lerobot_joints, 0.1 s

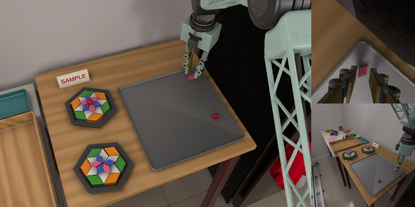R joints 12 52 80 0 48 44, 929 -191 56, 0 0 -100, -83 -56 0, 29. Torso joints 149. Camera 184 319 1026, 53 -25 -81, -38 -92 4
{"j1.pos": 12.0, "j2.pos": 52.4, "j3.pos": 80.0, "j4.pos": 0.0, "j5.pos": 47.6, "j6.pos": 44.2, "grip.pos": 16, "t1.pos": 148.9}

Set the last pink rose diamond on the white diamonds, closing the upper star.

{"j1.pos": 12.0, "j2.pos": 53.1, "j3.pos": 80.0, "j4.pos": 0.0, "j5.pos": 46.9, "j6.pos": 44.2, "grip.pos": 16, "t1.pos": 148.8}
